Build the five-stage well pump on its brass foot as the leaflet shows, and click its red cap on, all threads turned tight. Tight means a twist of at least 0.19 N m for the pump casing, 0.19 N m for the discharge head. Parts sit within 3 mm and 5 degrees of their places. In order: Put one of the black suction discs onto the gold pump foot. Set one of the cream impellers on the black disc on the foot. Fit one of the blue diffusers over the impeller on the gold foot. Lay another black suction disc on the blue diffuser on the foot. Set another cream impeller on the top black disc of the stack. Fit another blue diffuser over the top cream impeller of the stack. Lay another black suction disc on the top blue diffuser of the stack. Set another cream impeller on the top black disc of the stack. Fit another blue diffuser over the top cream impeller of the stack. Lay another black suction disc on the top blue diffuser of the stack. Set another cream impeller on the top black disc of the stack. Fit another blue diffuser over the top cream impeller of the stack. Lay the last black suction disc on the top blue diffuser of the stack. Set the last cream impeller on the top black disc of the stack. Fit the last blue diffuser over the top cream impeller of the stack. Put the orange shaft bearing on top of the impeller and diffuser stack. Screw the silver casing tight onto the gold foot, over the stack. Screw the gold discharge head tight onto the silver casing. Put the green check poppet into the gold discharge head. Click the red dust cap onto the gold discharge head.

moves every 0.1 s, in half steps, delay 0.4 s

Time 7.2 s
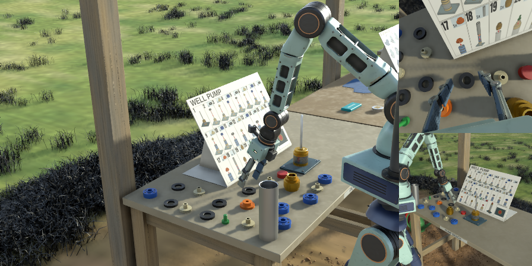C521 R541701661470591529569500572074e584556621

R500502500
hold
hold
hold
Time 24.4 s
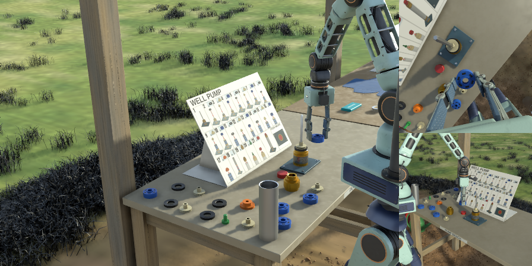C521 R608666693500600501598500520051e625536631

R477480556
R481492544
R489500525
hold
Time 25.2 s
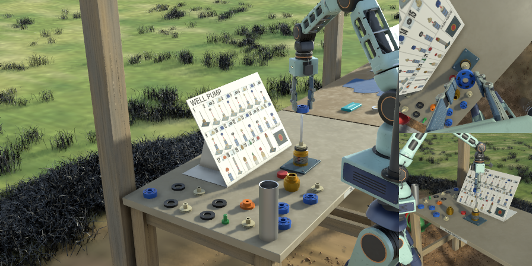C521 R600649715500600500597500522051e622541639

R500520500
R500524500
R500526500
R500536500
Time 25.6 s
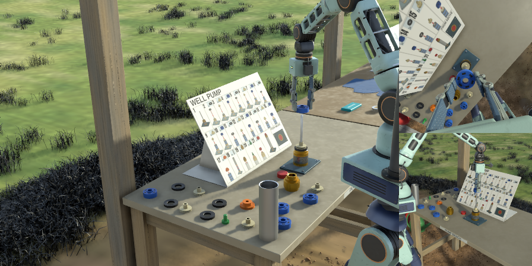C521 R600649715500600500597500522051e622541639

R498548500
R498558500
R500562500
R502566500
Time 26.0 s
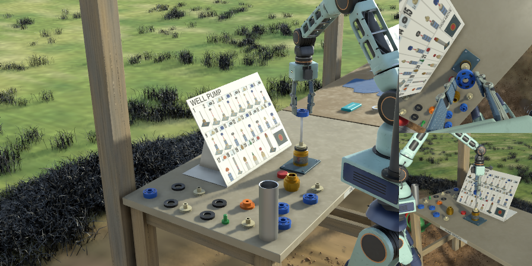C521 R600655715500600500597500522051e621543642

R500568500e481528524
R500568500
R500566500502498500500
R500548502502494500500
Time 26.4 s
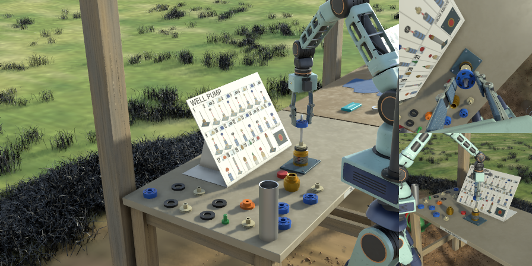C521 R600666715500600500597500523051e619546645

R500526502500488500500
R500510498500482500500
R503508492500476500500
R503510494500476500500
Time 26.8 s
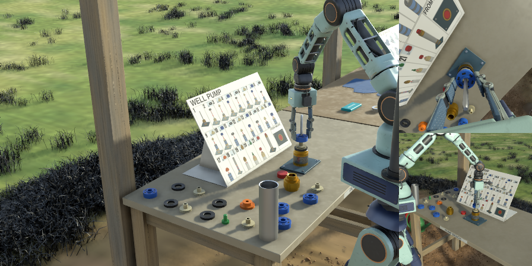C521 R600681715500600500597500523051e615553651

R500510502500478500500
R500508504500480500500
R500510502500484500515
R500510502500492500500
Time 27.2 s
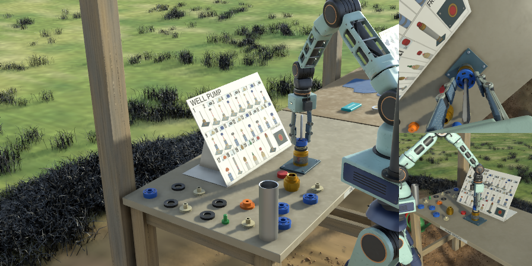C521 R600684715500600501594500535051e616554653

R500506500
hold
hold
hold
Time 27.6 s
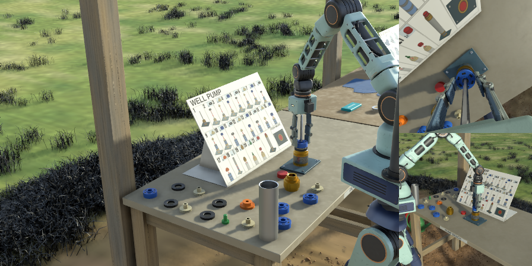C521 R600686715499600501587500549054e617555655

R502478484
R500456464
R486448446
R467454434
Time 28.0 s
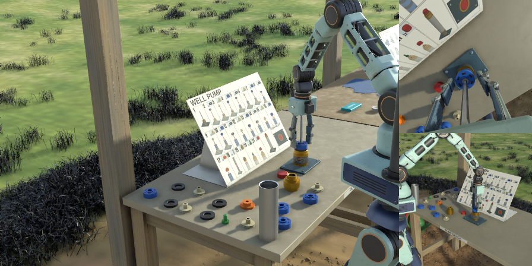C521 R600687715500600501587500550066e617556655

R448464428
R436474426498502500508
R426484425
R422492429500502500500
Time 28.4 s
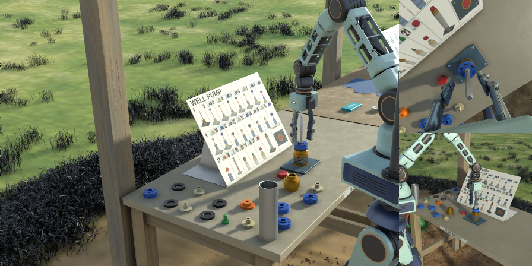C521 R599679708499600501587500549066e618549648

R417498432500502500500
R415502434498502500500
R413508436498502500500
R413512438500502500500
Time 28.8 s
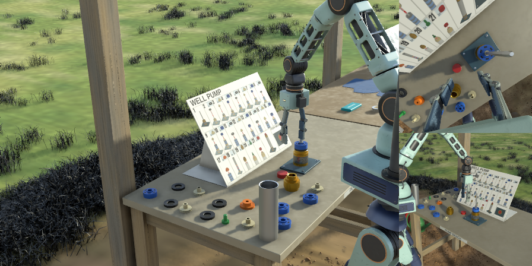C521 R585673692499600501587500549074e614542636

R413516436500502500500
R415518438
R412522440500502502500
R414524442500504502500
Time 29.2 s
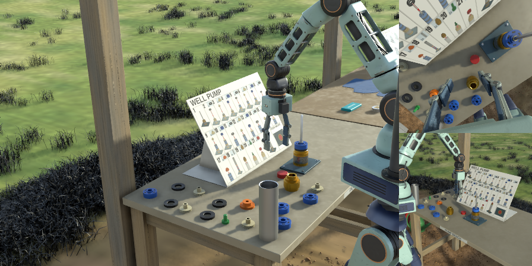C521 R567674677500600501588500547074e606542629

R416528442
R414532444
R414538444500502502500
R420542446
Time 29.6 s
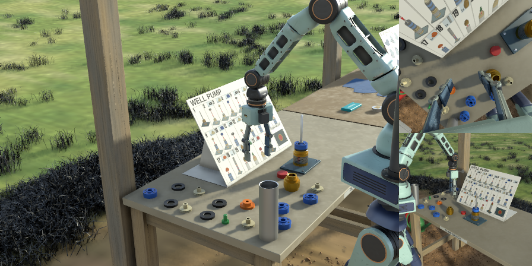C521 R548677664500600501589499546074e596547623

R429546452
R440544459500502502500
R455542469
R470536478
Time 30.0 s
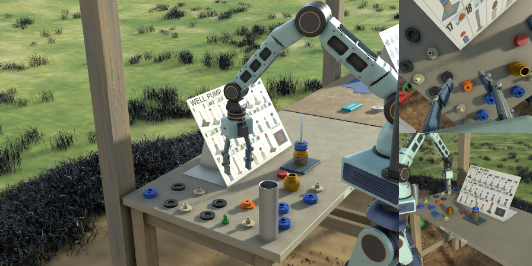C521 R527686650500600501590500544074e581558617

R485522488
R494508497
hold
hold
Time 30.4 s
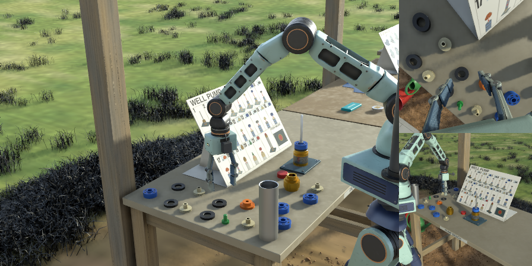C521 R515694642500600501590500543074e574566615

hold
R500522500
R500544500
R498546502
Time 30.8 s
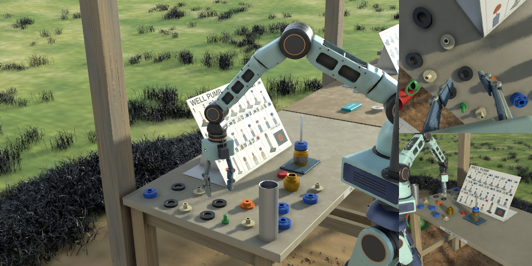C521 R513697641499600501590500543074e573568614

R500534502500500500467
R500524500
R500516500
hold
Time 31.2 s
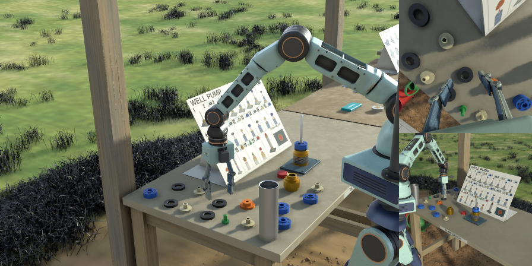C521 R513702641499600501590500543074e571571615

hold
hold
hold
hold
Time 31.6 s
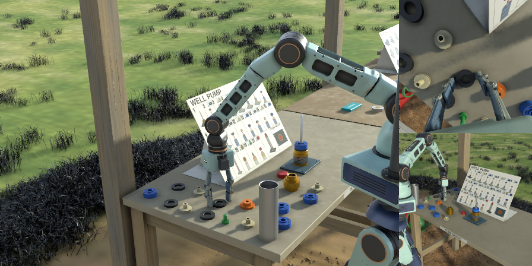C521 R513708641500600500590500543055e569575616

R507480505
R519460512
R529446524
R537442532
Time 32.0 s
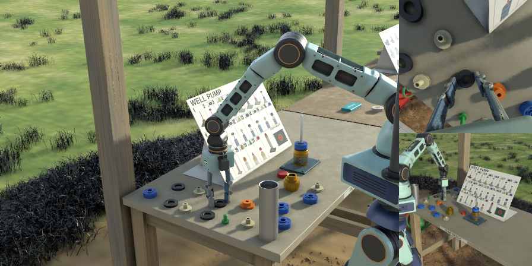C521 R513708641499600500590500543050e569575616

R546438541
R557434549500502498500
R564434556
R564440556
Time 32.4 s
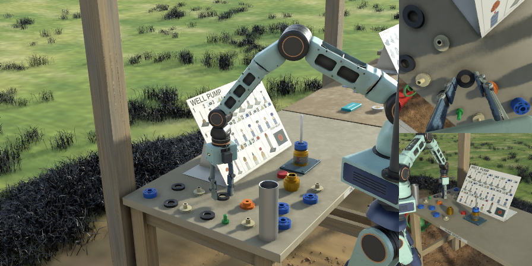C521 R517700644499600501590501543050e573569617

R564442558
R566444558500502500500e547462509
R570446558500504500500
R570448560
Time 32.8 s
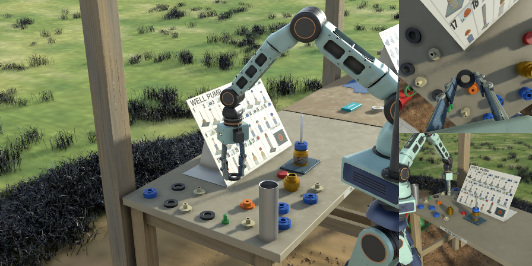C521 R529686654499600501591500542050e584557620

R570452560
R571454563500502498500
R570458560
R569458562500502498500
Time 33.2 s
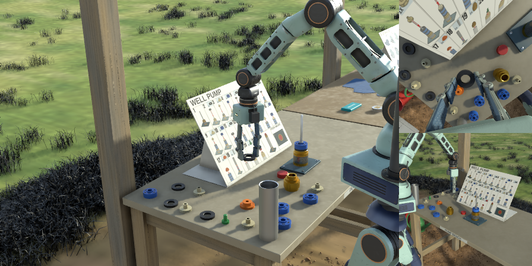C521 R544674666498600501591501541050e595547623

R573458565
R575462565500502500500
R573466565500502500500
R575468567500502498500
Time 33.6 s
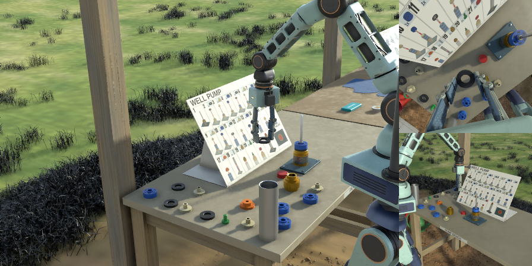C521 R559664680499600501592501540050e606542626

R575472567500502498500
R573476565
R572484561500502500500
R562490553
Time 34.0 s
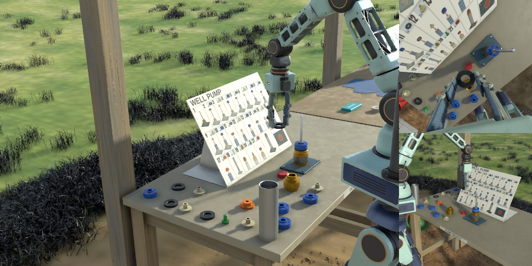C521 R575655694499600501592501539050e614539630

R547498544
R537502532
R520502516
R507500505
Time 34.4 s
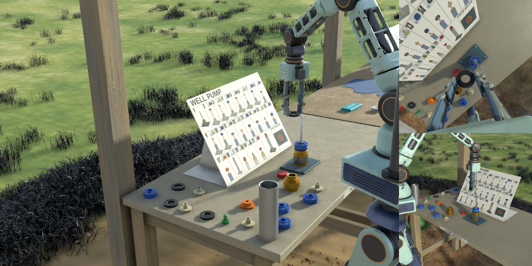C521 R592650708499600500593500537050e620540635

hold
hold
R498512500
R498528498500502498500
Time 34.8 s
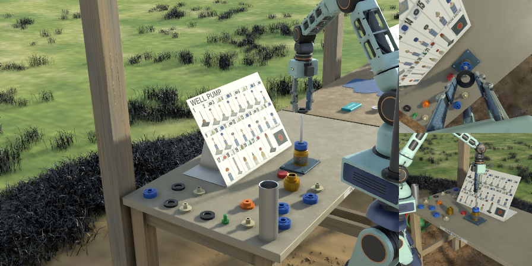C521 R600650715499600500593500537050e622541639

R500548498
R500562500
R500574502
R500582500
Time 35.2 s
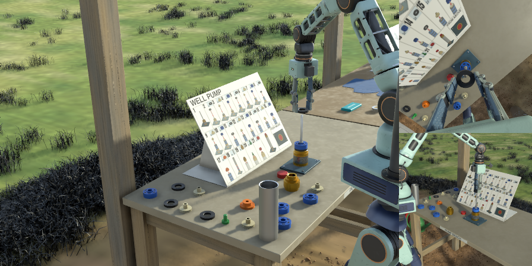C521 R600651715500600501593500537050e622541640

R500588500
R500586500
R500560500
R500534498
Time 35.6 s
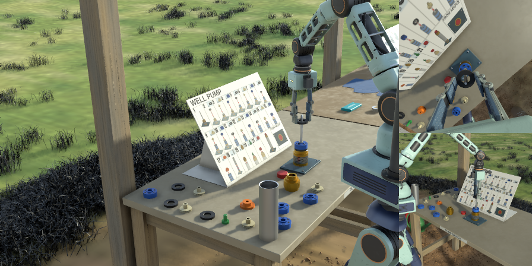C521 R600664715501600500593499536050e619546644

R500518498
R500510500500500500516
hold
hold
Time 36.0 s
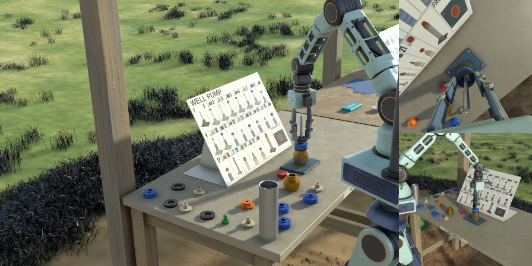C521 R599681715501600500593499537050e616553651

hold
hold
hold
R506492479
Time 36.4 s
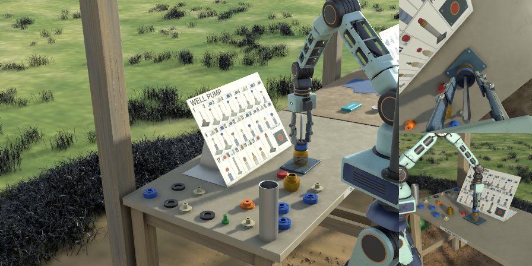C521 R600684715500600500593499537058e615554653

R513482453500498500500
R516480431502496500500
R515488419500494500500
R512500411498490500500
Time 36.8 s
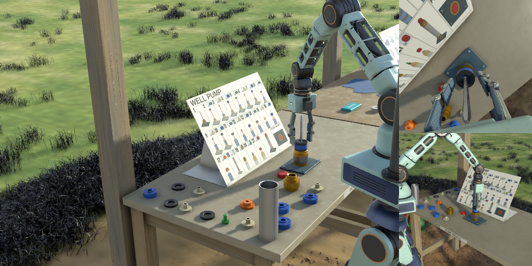C521 R600683714501600500593499537066e615554653

R509508406498488500500
R507516406500488500500
R503524408500488500500
R502534412498488500500
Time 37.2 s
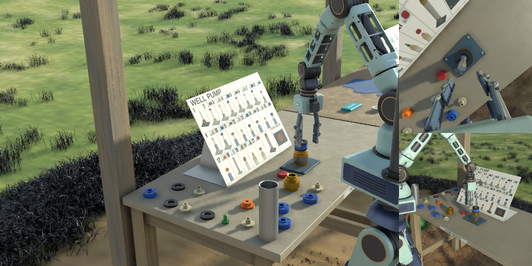C521 R603681696500600501591499541066e619544642

R501538418498490502500
R500540428498492502500
R501540442500494500500
R499538454498494500500
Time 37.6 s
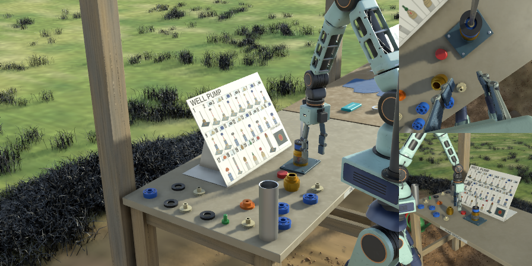C521 R604685678500600502587499548066e620540636

R500532468498496500500
R502518484
hold
R500500500
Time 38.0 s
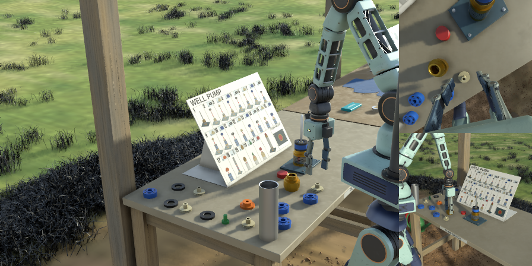C521 R604694663499600501584500554066e617541636

hold
R500504500
R498524500
R498544500
R498546500
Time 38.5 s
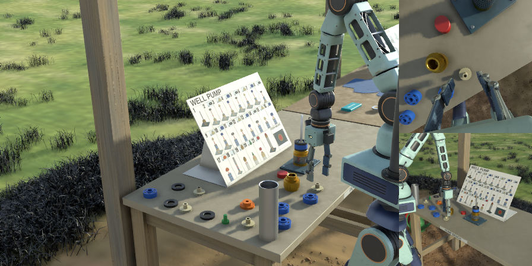C521 R604697660499600501584500555066e615543639

R500536500500500500466
R500524500
R500514500
R500508500
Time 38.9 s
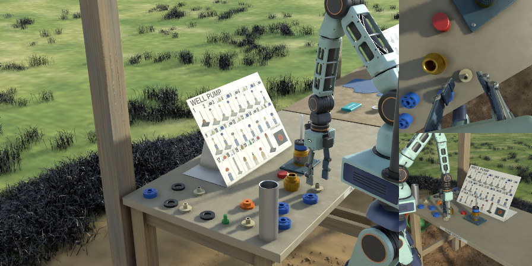C521 R604702660499600500584500555066e613547643

R500502500
hold
hold
R500502500
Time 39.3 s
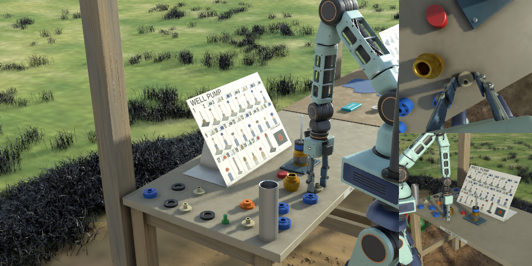C521 R604708660499600500584500555045e611552648

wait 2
R499482508
R498460516
R499442526500496500500
R498436532500492500500
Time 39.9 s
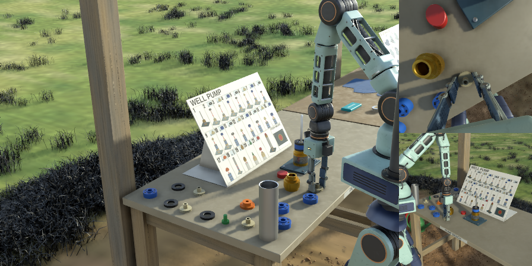C521 R604708660499600500584500555041e611552648

R497426544500490500500
R496418552500488500500e527462455
R496418556500488500500
R493420562500486500500
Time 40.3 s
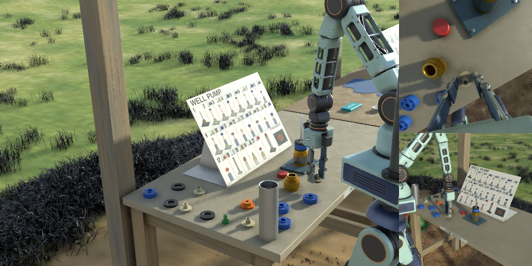C521 R603699665499600501583501556041e614547643

R494422566500484498500
R494424568500484498500
R494426572500484500500
R493428576500484500500
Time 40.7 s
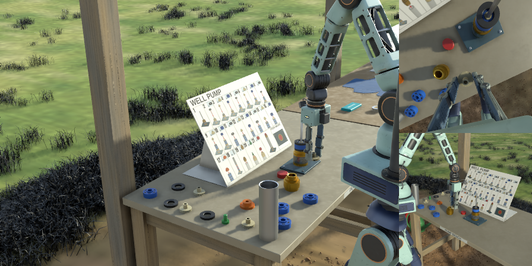C521 R603681676499600501577501564041e621538633

R495434576500484500500
R493442576500486500500
R494452574502488500500
R492466566502490500500
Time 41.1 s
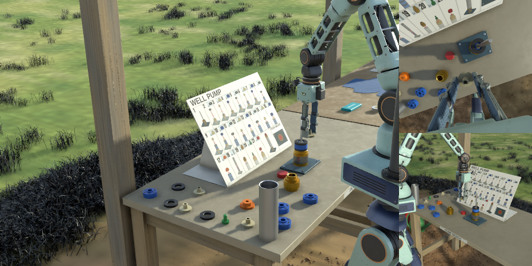C521 R602664691499600500569500573041e626535631

R494480556500494500500
R495492544500496500500
R499498526
R499500508
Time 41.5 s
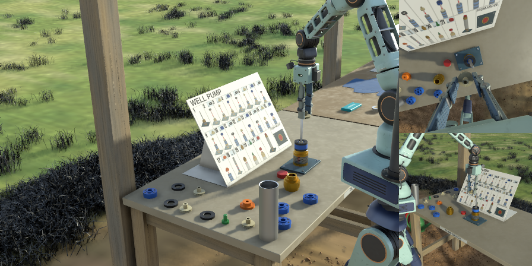C521 R601652707500600500561500579041e627537635

hold
hold
R500510498
R500520498502500502500
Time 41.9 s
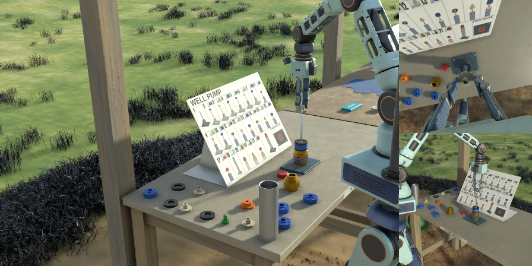C521 R600650715500600500559500581041e626541641

R500526498
R500524500
R500524500
R500524500
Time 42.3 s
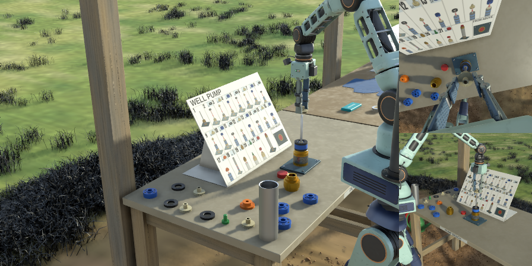C521 R600651715499600500559500581041e625541641

R500514500
hold
hold
R500522500
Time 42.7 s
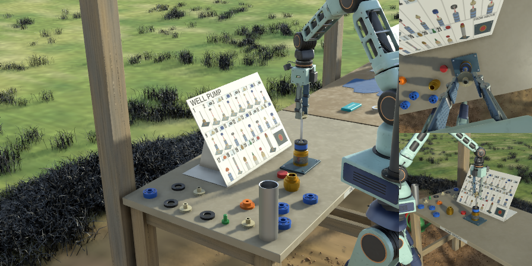C521 R600657715499600501559500581041e625542643

R500544500
R500558500
R500562500
R500564500
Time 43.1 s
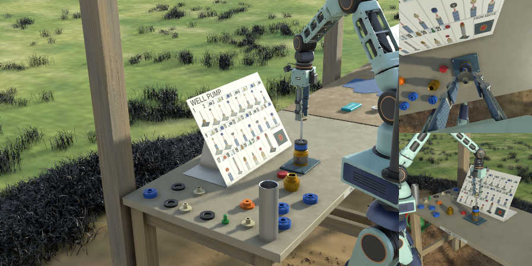C521 R600658715499600501559500581041e625543643

R500564500
R500550500
R500534500
R500520500
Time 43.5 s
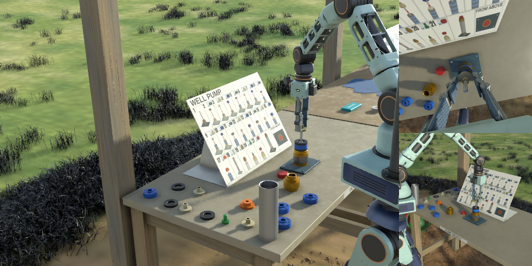C521 R600673715499600501559500581041e622548650

R500512500500502500500
R500506500500512500500
R500506500500522500516
R500506498500518500500
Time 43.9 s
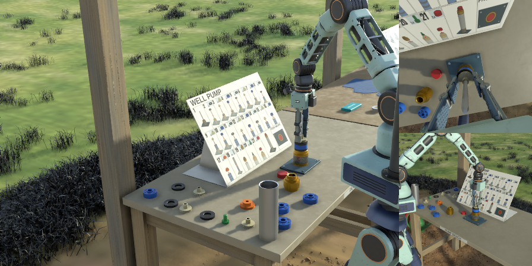C521 R600681715499600501559500581041e621552653

hold
hold
hold
hold
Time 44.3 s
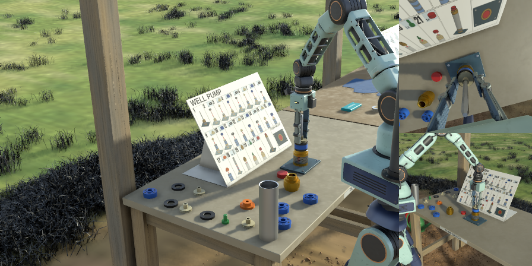C521 R600682715499600501567500575047e620552653

R508480485
R514462465
R515456439498498498500
R509464421496498496517
R501476407494498495500
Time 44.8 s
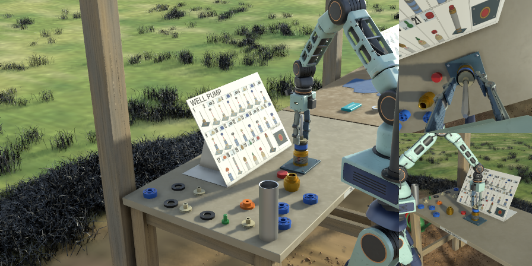C521 R600682714499600501568500574057e620553653

R493486401493498493500
R490496398493498493500
R488504398493498493500
R485512402493498493500
